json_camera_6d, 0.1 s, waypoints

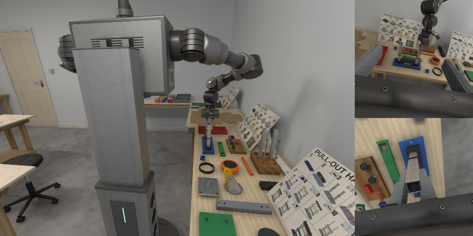R 214 63 1061, 2 95 32, -99 -2 12, 22. L -213 -210 1125, 98 17 -8, -13 33 -94, 110. Base. Camera 1353, -2 -94 -33
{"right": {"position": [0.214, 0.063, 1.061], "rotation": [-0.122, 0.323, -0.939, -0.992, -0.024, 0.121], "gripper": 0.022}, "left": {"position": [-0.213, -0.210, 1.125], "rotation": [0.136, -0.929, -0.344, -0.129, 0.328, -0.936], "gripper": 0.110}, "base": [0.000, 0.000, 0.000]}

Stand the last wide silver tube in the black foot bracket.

{"right": {"position": [0.215, 0.064, 1.061], "rotation": [-0.122, 0.332, -0.935, -0.992, -0.023, 0.121], "gripper": 0.032}, "left": {"position": [-0.214, -0.211, 1.125], "rotation": [0.137, -0.933, -0.333, -0.130, 0.316, -0.940], "gripper": 0.110}, "base": [0.001, 0.000, 0.000]}
